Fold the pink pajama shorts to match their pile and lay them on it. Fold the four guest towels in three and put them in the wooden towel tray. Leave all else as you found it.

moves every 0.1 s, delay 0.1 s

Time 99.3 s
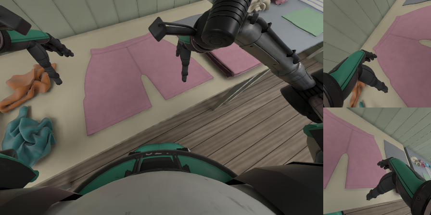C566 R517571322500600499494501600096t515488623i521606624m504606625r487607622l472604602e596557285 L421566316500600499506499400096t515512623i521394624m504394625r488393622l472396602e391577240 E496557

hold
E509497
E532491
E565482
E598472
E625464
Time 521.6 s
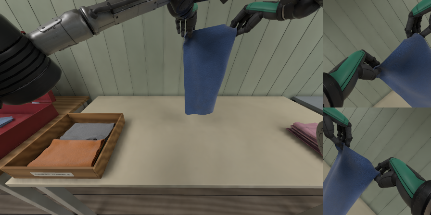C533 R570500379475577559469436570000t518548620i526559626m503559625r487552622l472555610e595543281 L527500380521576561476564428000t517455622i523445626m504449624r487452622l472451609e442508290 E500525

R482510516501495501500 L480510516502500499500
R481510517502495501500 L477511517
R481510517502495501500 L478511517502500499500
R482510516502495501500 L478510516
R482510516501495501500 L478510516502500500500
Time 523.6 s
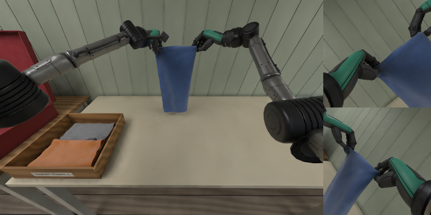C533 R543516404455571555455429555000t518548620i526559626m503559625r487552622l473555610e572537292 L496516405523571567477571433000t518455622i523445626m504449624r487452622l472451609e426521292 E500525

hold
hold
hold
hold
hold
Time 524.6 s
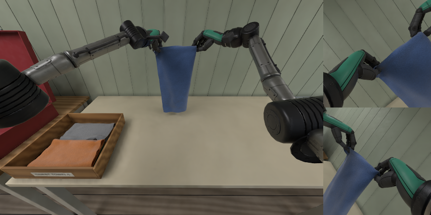C533 R543516404455571555455429555000t518548620i526559626m503559625r487552622l473555610e572537292 L496516405523571567477571433000t518455622i523445626m504449624r487452622l472451609e426521292 E500525

hold
hold
hold
hold
hold
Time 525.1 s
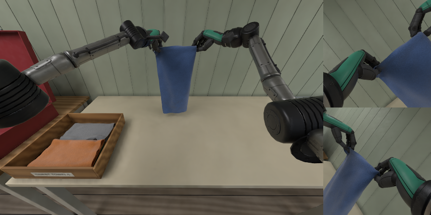C533 R543516404455571555455429555000t518548620i526559626m503559625r487552622l473555610e572537292 L496516405523571567477571433000t518455622i523445626m504449624r487452622l472451609e426521292 E500525

hold
hold
hold
hold
hold
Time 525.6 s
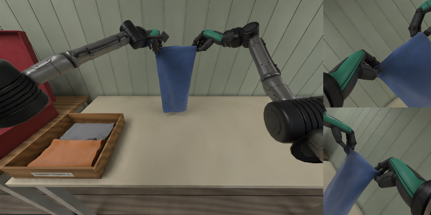C533 R543516404455571555455429555000t518548620i526559626m503559625r487552622l473555610e572537292 L496516405523571567477571433000t518455622i523445626m504449624r487452622l472451609e426521292 E500525

hold
hold
hold
hold
hold
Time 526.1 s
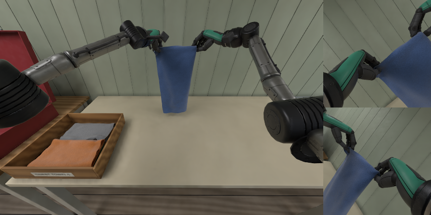C533 R543516404455571555455429555000t518548620i526559626m503559625r487552622l473555610e572537292 L496516405523571567477571433000t518455622i523445626m504449624r487452622l472451609e426521292 E500525

hold
hold
hold
hold
hold
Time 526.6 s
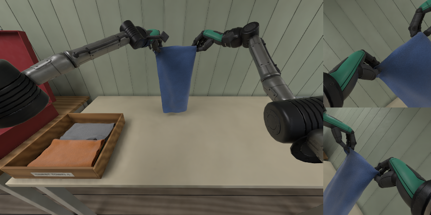C533 R543516404455571555455429555000t518548620i526559626m503559625r487552622l473555610e572537292 L496516405523571567477571433000t518455622i523445626m504449624r487452622l472451609e426521292 E500525

hold
hold
hold
hold
hold
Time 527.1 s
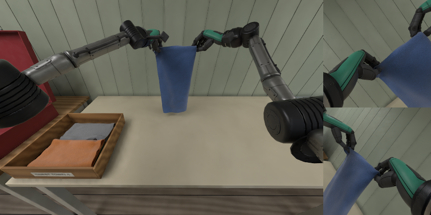C533 R543516404455571555455429555000t518548620i526559626m503559625r487552622l473555610e572537292 L496516405523571567477571433000t518455622i523445626m504449624r487452622l472451609e426521292 E500525

hold
R498506499 L497506500
R495514499 L494514500
R492522500501500500500 L491523500
R490526500 L489527500499500500500e486510498
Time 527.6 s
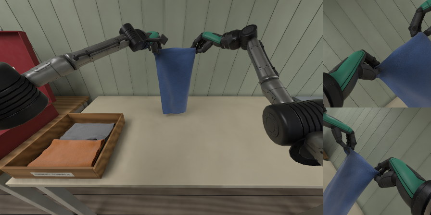C533 R542519404455571555455429555000t518548620i526559626m503559625r487552622l473555610e573540292 L495519405523571567477571433000t518455622i523445626m504449624r487452622l472451609e425523293 E500525

R488527497499500499500 L486527497498500500500
R487525493498500499500 L486525493497500501500
R486522487498500498500 L486522487497500501500
R486523481497500498500 L485521482497500501500
R486522478497500498500 L485522478497500501500
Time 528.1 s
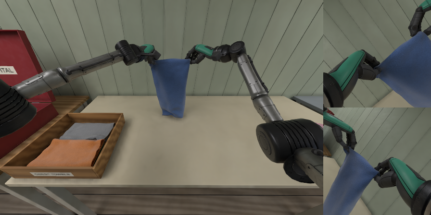C534 R536532401457573554454431556000t518548620i526559626m503559625r487552622l473555610e574553290 L488532402522573565477568431000t518455622i523445626m504449624r487452622l472451609e416528290 E500525

R487522477497499498500 L486522477497500501500
R488522477497499498500 L488522477496500501500
R490522478497498498500 L490522478496500502500
R491522480497497498500e510515488 L492523479496500502500e483503489
R492522480497496497500 L492523480496501501500
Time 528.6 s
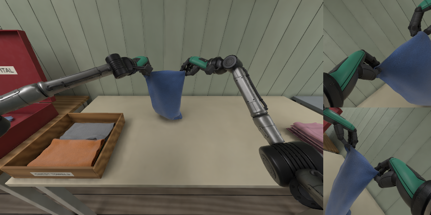C534 R529544390460577550451436559000t518548620i526559626m503558625r487552622l473555610e579567284 L481544390520577561476564427000t518455622i523445626m504449624r487452622l472451609e404534285 E500525

R493523480497495497500 L492522480496501501500
R493523479497495498500 L493523479495500502500
R493522479497496498500 L494522479496500502500
R494522478497496497500 L494522478496500501500
R495522478496496497500 L495523477496500501500
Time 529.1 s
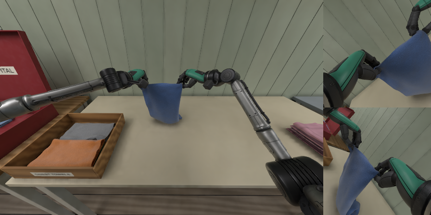C533 R525557379460581543444441558000t518548620i526559626m503558625r487552622l473555610e583574278 L478557379519581555474558423000t517455622i523445626m504449624r487452622l472451609e396537279 E500525

R496521479497496497500 L496521478496500501500
R497517483498496498500 L497518483496500501500
R499513487498497499500 L498512488
R500506493 L500507493
hold
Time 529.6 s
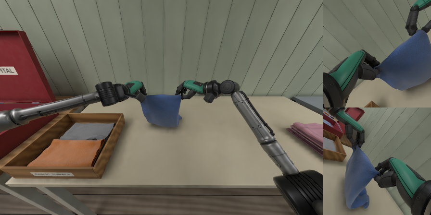C533 R523567369461584537438446557000t518548620i526559626m503558625r487552622l473555610e587580272 L475567369517584551473554420000t518455622i523445626m504449624r487452622l472451609e391540275 E500525

hold
hold
hold
hold
hold
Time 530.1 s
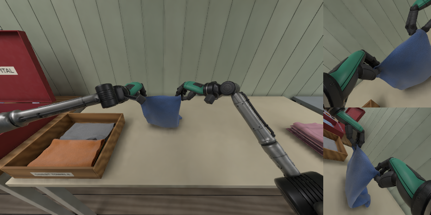C533 R523567368461585537438447558000t518548620i526559626m503558625r487552622l473555610e587580272 L475567369517585550473553420000t518455622i523445626m504449624r487452622l472451609e391541275 E500525

hold
hold
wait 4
R499503493499499499500 L499502493499501501500e497496497
R498506485499498499500 L498506486498501501500e494496494
R497510478499497498500 L496509478497500501500
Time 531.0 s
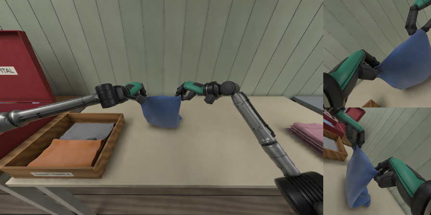C533 R522568367461585536438447558000t518548620i526559626m503558625r487552622l473555610e587580271 L475568368517585550473553420000t518455622i523445626m504449624r487452622l472451609e390540274 E500525

R497512473498496498500 L496513473497500501500
R496514471497496498500 L496514472497500501500
R497516472497496497500 L497516472497500501500
R497517473498496497500 L498516473497500502500
R498517473498496498500 L498517473496500502500i496523489
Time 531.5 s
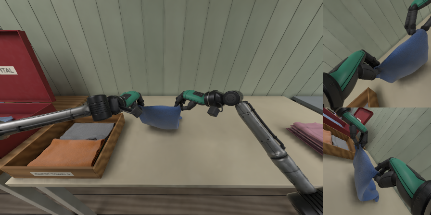C533 R521575354463588531432452555000t518548620i526559626m503558625r487552622l473555610e592584264 L473574354516587546472548417000t518455622i523445626m504449624r487452622l472451609e385541268 E500525

R498517473497496498500 L498518474496500501500
R499518474497496497500 L499518474497501501500
R499519475498496497500 L499519475497501501500e494502490
R500520475498496498500 L499520475496500501500e496501492
R500521475498497498500 L500521476496500501500
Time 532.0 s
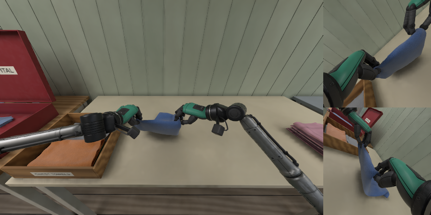C533 R520584340465590525427457552000t518548620i526559626m503558625r487552622l473555610e597587254 L472584340514590541470543415000t517454622i522445626m504449624r487452622l472451609e381544262 E500525

R500521476498497497500 L500522476497500502500
R500522477498497497500 L500522477497500502500
R500522478498497497500 L499523478496500501500
R500524478498497497500 L499524478496500501500
R500523479498497497500 L500524479497500501500
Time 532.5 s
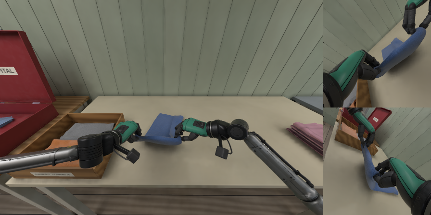C533 R520596327468593521422462550000t519548620i526559626m503558625r487552622l473555610e601588244 L472596328512593535470537412000t517454622i522445626m504449624r487452622l472451609e379547259 E500525

R500519483498498498500 L500519483498500501500
R500513489498498499500 L500514488498500501500
R500507495 L500507494
hold
hold
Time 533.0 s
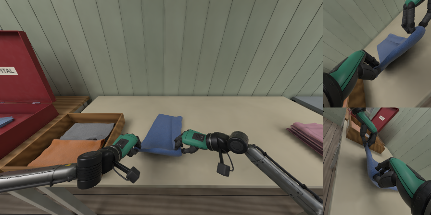C533 R519605320470594517419466548000t519548620i526559626m503558625r487552622l473555610e603589238 L472604320510594532469534411000t517454622i522445626m504449624r487452622l472451609e379550257 E500525

hold
R502502496500503499500 L502503499499501500500
R504506492499507498500 L505506498498501501500
R505510489498511498500 L508510497497502501500
R506512487498514498500 L510512496496502501500e507502511
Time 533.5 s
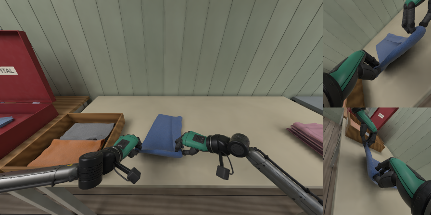C533 R520606318473595518421467552000t518548620i526559626m503558625r487552622l473555610e604589236 L473606320510595530468532411000t517454622i522445626m504449624r487452622l472451609e379551258 E500525

R506513486498515497500 L511514495495502501500
R506513485498515497500 L511514495496502501500
R506513485498515497500l500499500 L511514495496503502500
R506512486498514498500 L511513495496503502500
R505510489498511498500 L509510496496502501500
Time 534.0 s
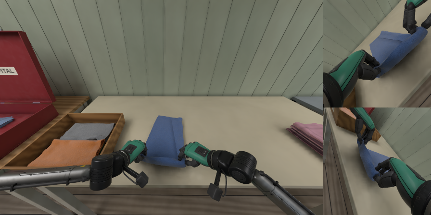C533 R524613311482596520436473572000t518548620i526559626m503558625r487552622l472554610e604591224 L478613317509597523464525410000t517454622i522445626m504449624r487452622l472451609e383553264 E500525

R504507492499508498500t502526485 L506507497
L503503499499501500500
hold
R500500500
hold
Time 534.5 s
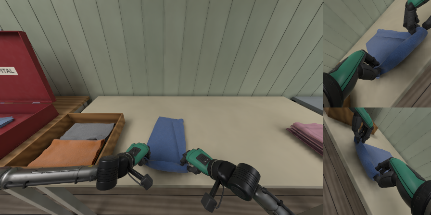C533 R526616308487597521445476580000t518548621i526559626m503558625r487552622l472554610e601593218 L481617316508598519462521410000t517454622i522445626m504449624r487452622l472451609e385555266 E500525

R500500500500501500500t502525485i493478491 L500500500i498523489m501508496
Rt501514492i494485494m501496497r500506500l499506500 Lt502482490i498514493m500501498r499493501l499494501
Rt498491501i493503498m501507499r500511500l498514501 Lt499507500i499495498m500487501r499482502l498484501
Rt497474504i494514500m500514500r500521500l499519500 Lt499525502i500486499m500481501r500478501l499476500
Rt498470504i498516500m500516501l501513500 Lt498529503i500483499m500481502r500481499l501483499
Rt499476502i498515500m500513501l501508499 Lt498523502i500486500m500485501r501489498l501491499
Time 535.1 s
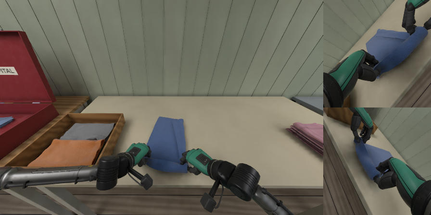C533 R526617308487597521446476580010t516539622i522563625m504565624r487564622l471567610e601593218 L481617316508598519462521410007t516461622i521438625m504439624r487437623l470436610e385555266 E500525

Rt500491500i497510499m501508500r500504500l501505499 Lt499508500i500493500m500493500l501494499
Rt500499500 Lt500501500i500499500m500497500
Lr500499500l501497500
Ri499500500m501499500
Ri499499501m501498500
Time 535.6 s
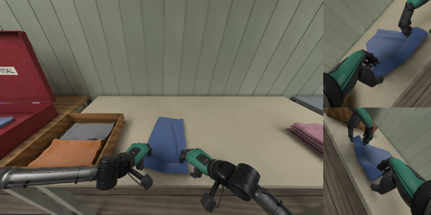C533 R526616308487597521446476580044t515519624i520578625m504579625r487575622l472576609e601593218 L481617316508598519462521410041t515481624i521426625m504425625r487425621l473423609e385555266 E500525

Ri499498501m501497500
Ri499498501m501496500
Ri500497500m501496500
Rm501496500
Ri500498500
hold
Rm501498499
R500498499 L500498500
R500491497 L500491498
R500484496t500498500i499504500m500502500r500503500l500503500 L500483496t500503500i500496500m500497500r500496500l500496500
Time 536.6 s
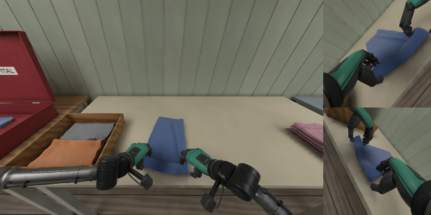C533 R526616307487597521446476580040t515519624i521573626m504574625r487575622l472576609e601593218 L481616316508598519462521410041t515481624i521426625m504425625r487425621l473423609e385555266 E500525

R500478496499499499500t500492500i499511500m500508500r500508500l500509500 L500478496500499500500t500509500i500491500m500491500r500490500l500491500
R500476498499497499500t500487500i499518499m501516499r500513500l500513500 L500477497499499501500t500510500i500490500m500490500r500490500l500490500e499488503
R501480503498494498500t500483500i499523498m501521499r500516500l500514498 L500479501498498501500r500493500
R503484508496491496500t500482500i499526497m501524498r500517500l500513496 L500484505498496501500
R505487513495490496500t500482499i499525494m502525497r501514499l501510496 L500486510498496501500
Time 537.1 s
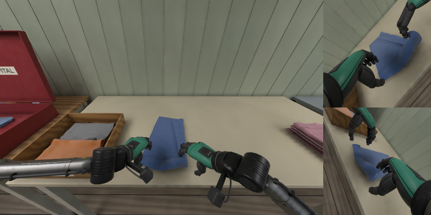C533 R526605307488598518440479577076t515504625i521595625m504595625r487591622l472592608e603591223 L481605315507598518464519409060t515491624i521415625m504415625r487415621l472412609e385550266 E500525

R508488517496490496500t500487498i499519493m502520496r501513499 L499487513497496501500
R510489522496490496500i499510495m502512498r500508500l500507496 L498489517497496500500
R512489527496489496500i499501499m501505500r500505500l499506497 L498490521498495500500
R514491533496490496500i498494503m501499502 L498491526498495501500
R515493537496490496500i498490504m501495502 L497492530498496501500
